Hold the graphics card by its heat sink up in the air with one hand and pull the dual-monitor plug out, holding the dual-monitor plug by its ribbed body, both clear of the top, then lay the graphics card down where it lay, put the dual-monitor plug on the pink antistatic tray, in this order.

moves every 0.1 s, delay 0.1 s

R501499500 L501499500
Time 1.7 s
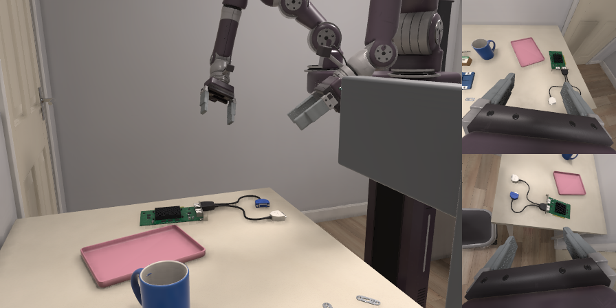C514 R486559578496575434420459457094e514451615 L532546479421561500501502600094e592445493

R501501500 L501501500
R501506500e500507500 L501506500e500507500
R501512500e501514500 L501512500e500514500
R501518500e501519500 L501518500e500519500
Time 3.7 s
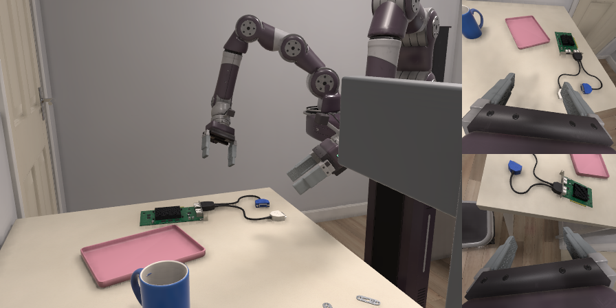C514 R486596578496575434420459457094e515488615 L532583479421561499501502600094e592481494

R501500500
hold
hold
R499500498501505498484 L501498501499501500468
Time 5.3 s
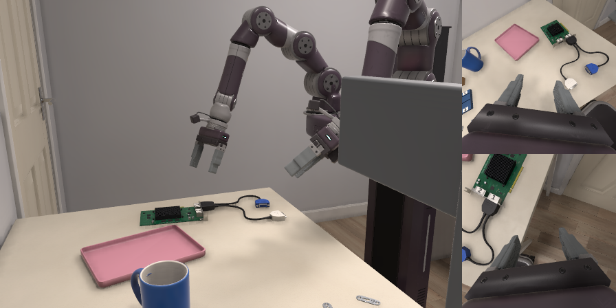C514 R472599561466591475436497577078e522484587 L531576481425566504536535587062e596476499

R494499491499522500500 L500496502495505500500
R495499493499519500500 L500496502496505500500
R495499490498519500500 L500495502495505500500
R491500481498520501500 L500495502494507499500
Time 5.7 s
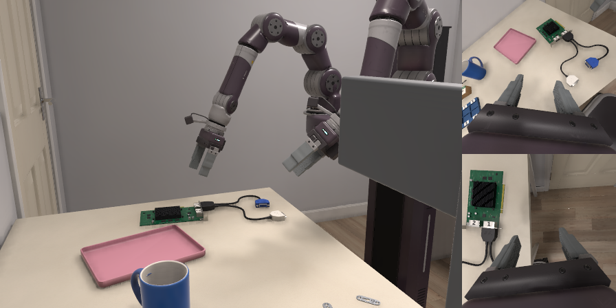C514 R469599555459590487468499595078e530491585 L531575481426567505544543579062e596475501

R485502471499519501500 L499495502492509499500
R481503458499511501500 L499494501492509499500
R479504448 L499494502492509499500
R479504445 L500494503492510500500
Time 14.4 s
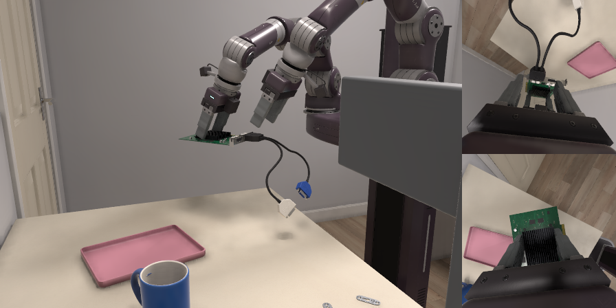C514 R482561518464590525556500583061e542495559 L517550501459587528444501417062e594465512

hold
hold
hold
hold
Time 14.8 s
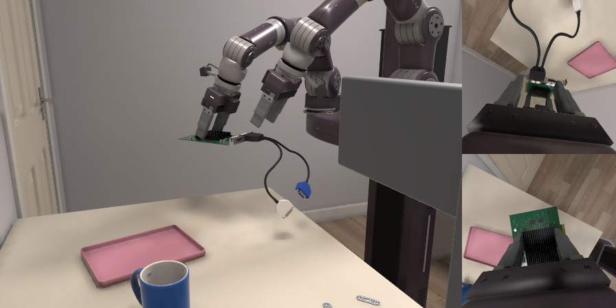C514 R482561518464590525556500583061e542495559 L517550501459587528444501417062e594465512

hold
hold
hold
hold
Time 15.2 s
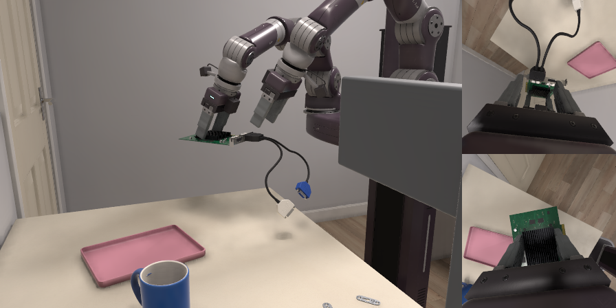C514 R482561518464590525556500583061e542495559 L517550501459587528444501417062e594465512

hold
L498503504499501500500
L495507507
L493513509
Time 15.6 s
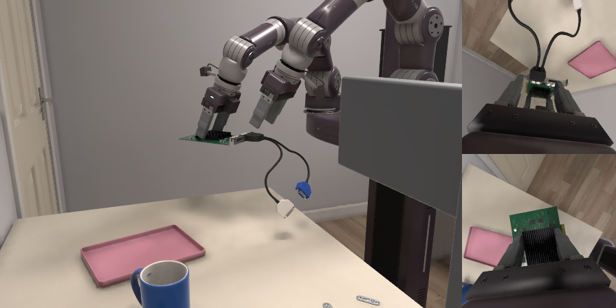C514 R482561518464590525556500583061e542495559 L515553503459587528443500418062e593466512

L492517510
L492515508499500501500
L494512507
R502498501 L497508505
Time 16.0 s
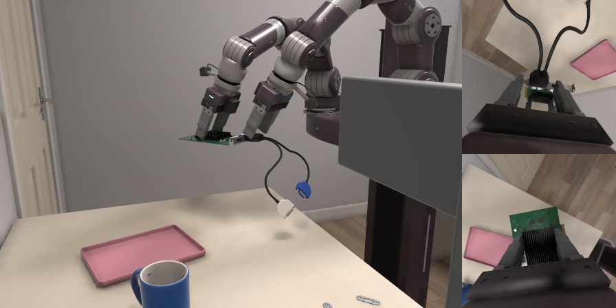C514 R482561518464590525556500583061e542495559 L512559506459587528443499418062e588469511

L498504503500500500500
L500502502
hold
L501500501
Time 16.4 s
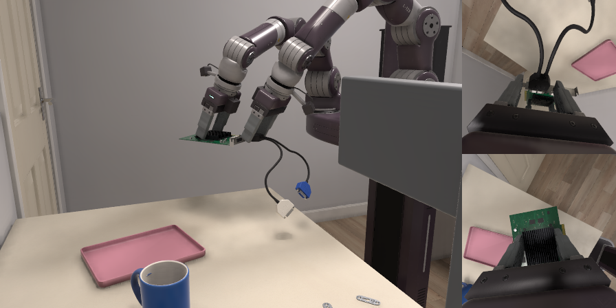C514 R482561518464590525556500583061e542495559 L511561506459587528443499418062e587470511

hold
L500499501500500500460
L500499501500500500460
L501499501500500500460
L501499501500500500461
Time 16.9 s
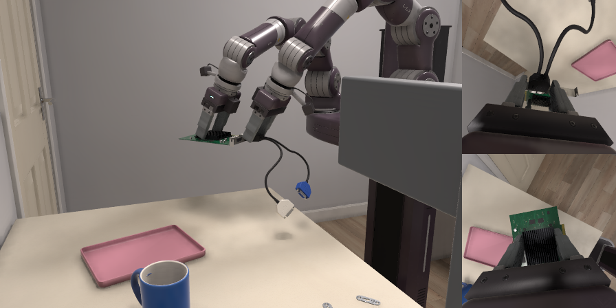C514 R482561518464590525556500583061e542495559 L511561506459587528443500418039e587470511

hold
hold
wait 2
L503499500
L505499498
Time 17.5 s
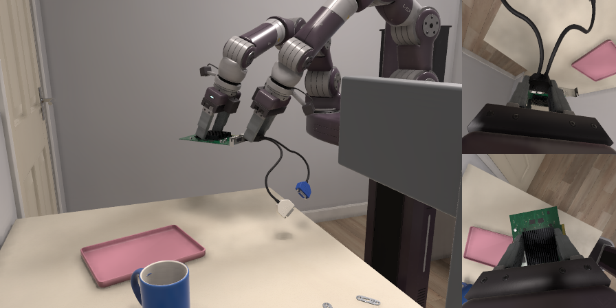C514 R482561518464590524556500583061e542495559 L511561506459587528443500418039e587470511

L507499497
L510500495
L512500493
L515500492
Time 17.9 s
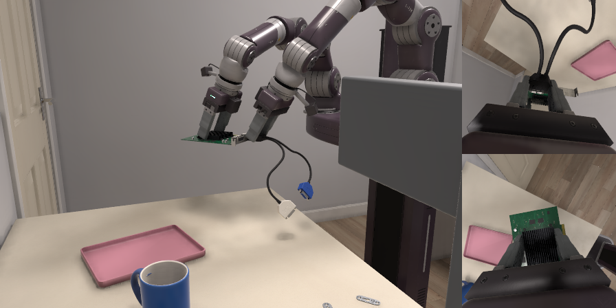C514 R482561517464590524557500582061e542495559 L515561504459587528443500418039e589470510

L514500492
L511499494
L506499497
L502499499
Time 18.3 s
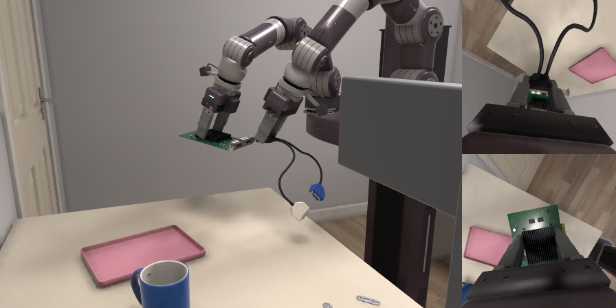C514 R482561518464590524556500583061e542495559 L518561501459587528443500418039e591469510

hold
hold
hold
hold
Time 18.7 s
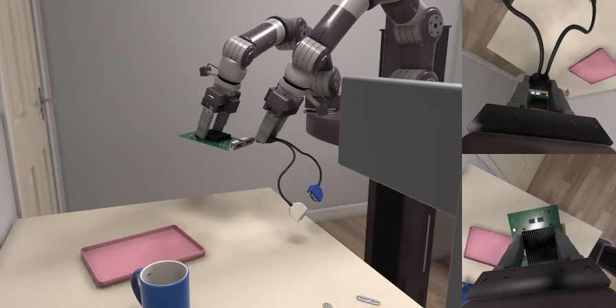C514 R482561518464590524556500583061e542495559 L518561501459587528443500418039e591469510

R501498501500500501500
hold
hold
R501499501
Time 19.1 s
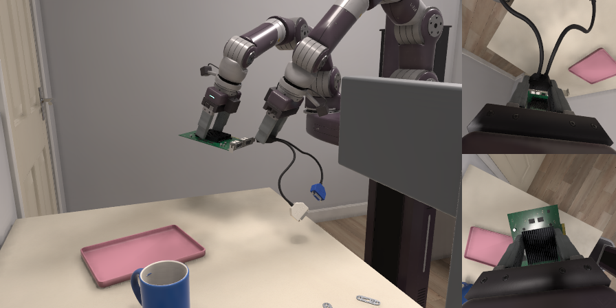C514 R482561518463590524556501583061e542495559 L518561501459587528443500418039e591469510

hold
hold
hold
hold
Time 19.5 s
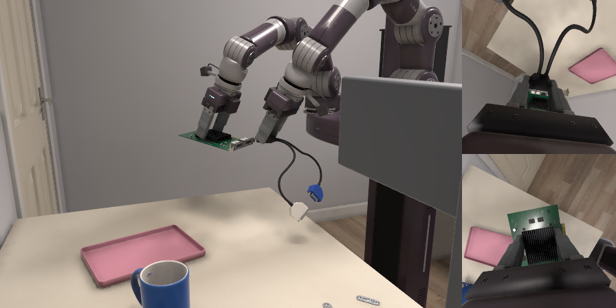C514 R482561518463590524556501583061e542495559 L518561501459587528443500418039e591469510

hold
hold
hold
hold
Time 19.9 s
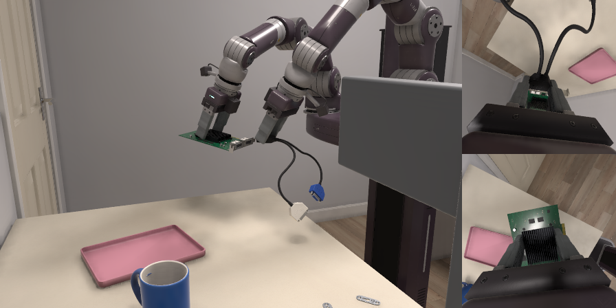C514 R482561518463590524556501583061e542495559 L518561501459587528443500418039e591469510

hold
hold
hold
hold
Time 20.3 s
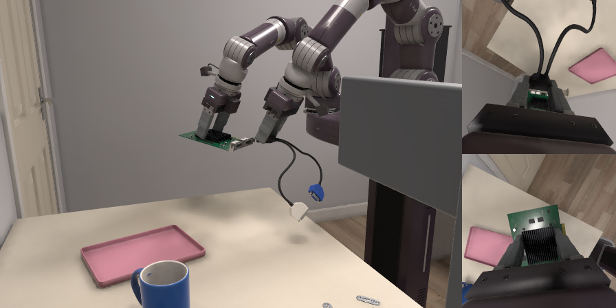C514 R482561518463590524556501583061e542495559 L518561501459587528443500418039e591469510

hold
R491502500500496499500 L498499498499499500500
R480506498500491498500 L492499495499498500500
R468515496499485498500 L483499489500495500500
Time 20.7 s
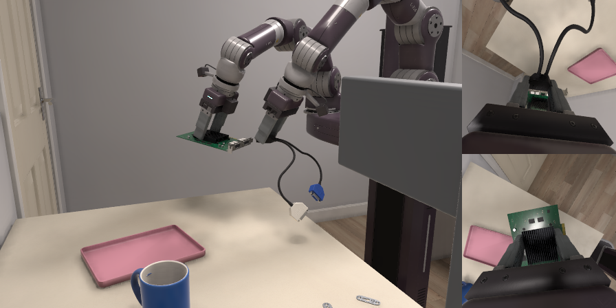C514 R478562517464590523551499586061e539497558 L516561500459587527444499417039e590469509

R459524495499480498500 L477499483500493500500
R458532495499478499500 L471499479499491499500
R461536494498478500500 L467498477499490500500
R467540495498477500500 L466498476499490501500
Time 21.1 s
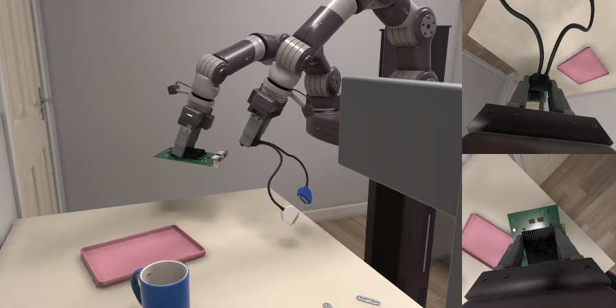C514 R460576514462592510522498598061e529509557 L504561490457588522455500411039e581473505

R473544496498477501500 L467498476499490501500
R479547496499478502500 L467499476500489500500
R484546497499479502500 L466499476500489501500
R491543498499486501500 L466498475499490501500
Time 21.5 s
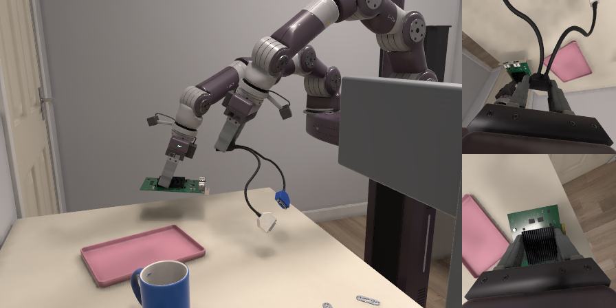C514 R450597512461592496488499599061e522523559 L488561479454588515470500405039e571481499

R496537500499493500500 L466498475499490501500
R500529501 L466498475499489502500
R501522501500499499500e495520498 L467499476500489502500
R501515501500500498500 L467503477500489502500
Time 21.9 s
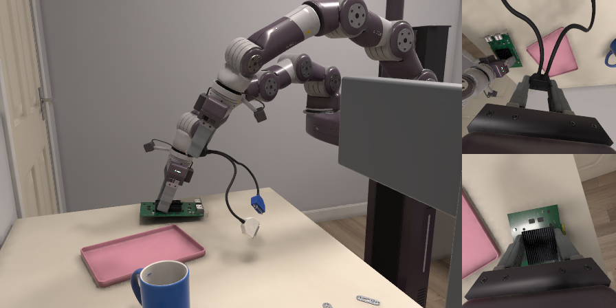C514 R449611511462592494482499598061e520534558 L473561467452588507485500401039e561492494

R501509501 L469511478499490502500
R501506502 L476523483499494502500
R501505501500500501517e497496497 L484532489
R501504501e497495497 L493537495
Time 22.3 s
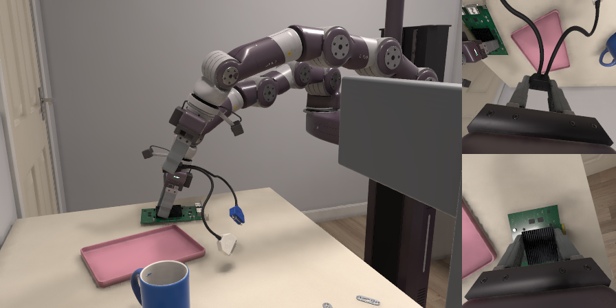C514 R449614511465593494482500598078e518535558 L462573459450587502495500400039e552509489

Re500499499 L499540499
L501541501
R501499501 L501540502
R503494502 L501535502
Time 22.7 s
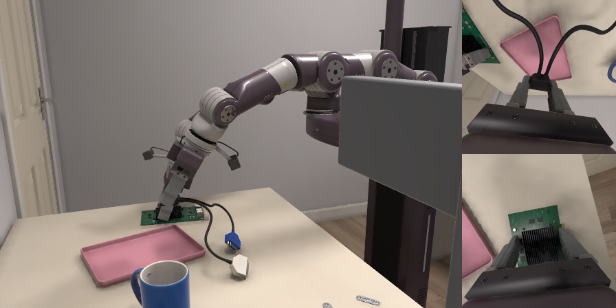C514 R449614511464593494482500598078e518534557 L461589459450587502495500400039e550521488

R506486503 L502529501
R512474508 L502519501
R517465514 L502511502
R518464522
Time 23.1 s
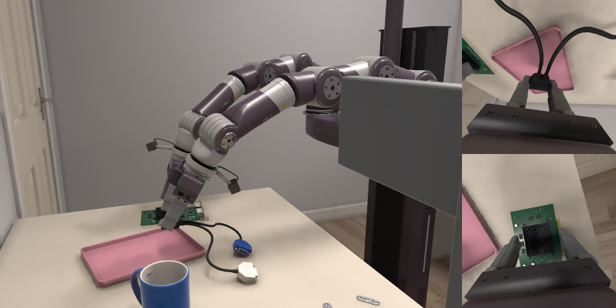C514 R453605514463593493482500598078e521518559 L461599459450587502495500400039e549528488

R517468528
R516472533
R515475536 L501499501
R515478538
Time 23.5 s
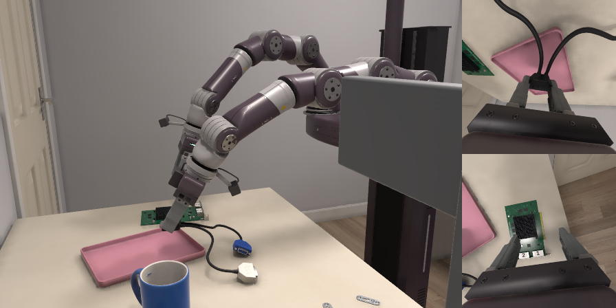C514 R459592528463592492482501598078e526498568 L461599459450587502495499400039e549528488

R515480539
R514481540
R513483539
R510488530501500500500
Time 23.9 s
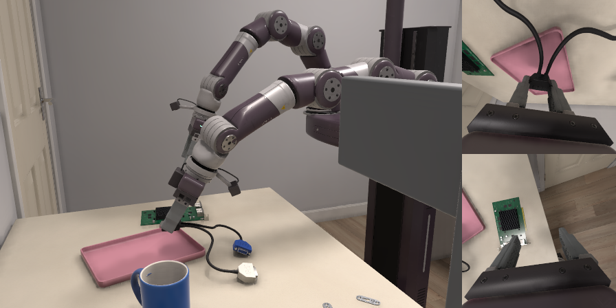C514 R466583546463593492482501598078e531485579 L461599459450587502495499400039e549528488

R506492520
R504496510
R502498504
hold
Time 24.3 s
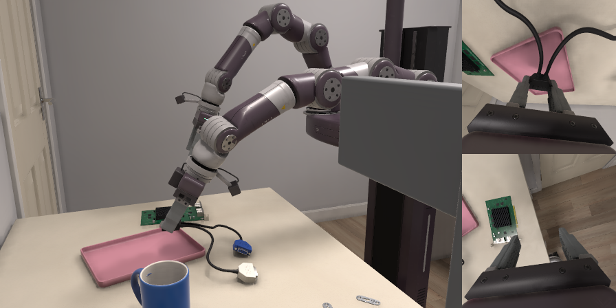C514 R467582550463593493481500598078e533482582 L461599459450587502495499400039e549528488

hold
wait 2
L503498500
hold
hold
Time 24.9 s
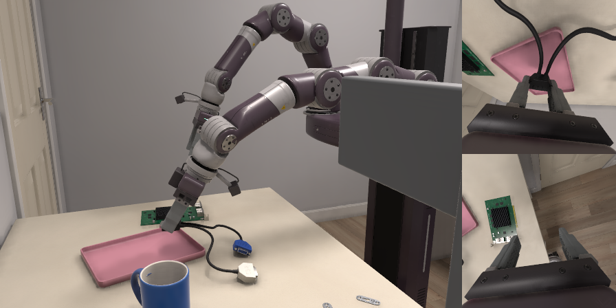C514 R467582550463593493482500598078e533482582 L462599459450587502495499400039e549527487

hold
L502504502
L502511503
L501519503501499500500
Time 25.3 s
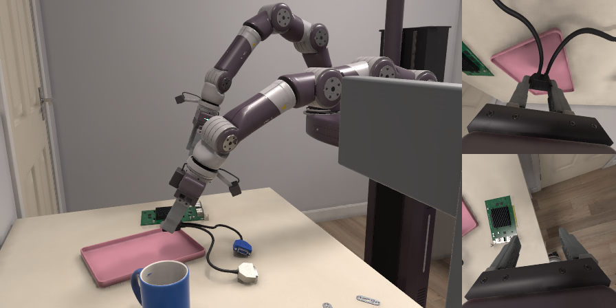C514 R467582550463593493482500598078e533482582 L462602459450587502495499400039e549529488

L501523503
L502522502
L501516501
L501510501
